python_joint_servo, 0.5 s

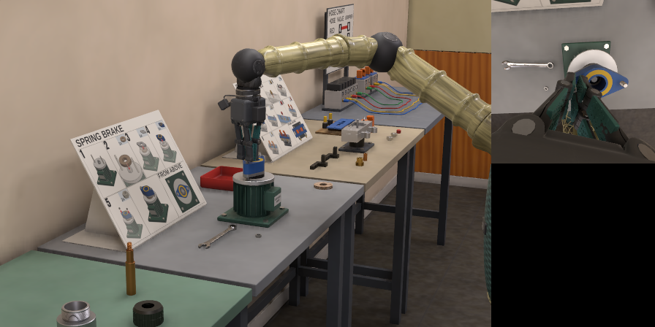R joints 123 31 68 88 -62 -87 -97, 797 -109 187, 1 0 -100, -53 -85 0, 6. Torso joints 491. Camera 413 1890 680, 19 -95 -25, -98 -19 0
arm.servo_j([2.150, 0.540, 1.179, 1.532, -1.083, -1.525, -1.698])
arm.gripper.move(0.006)
torso.move(0.491)

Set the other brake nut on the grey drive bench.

arm.servo_j([2.157, 0.538, 1.180, 1.523, -1.076, -1.533, -1.701])
arm.gripper.move(0.000)
